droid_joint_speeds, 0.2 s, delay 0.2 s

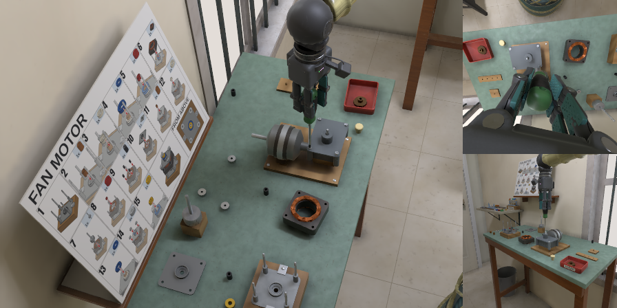R joints 94 38 89 110 -86 -91 94, 681 -70 247, -1 0 -100, 38 93 -1, 31. Torso joints 716. Camera 446 786 1278, 27 -53 -80, -93 -34 -9

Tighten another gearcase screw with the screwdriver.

[0.04, -0.01, -0.04, -0.04, 0.06, 0.02, 1.88, 0.82, -0.006]
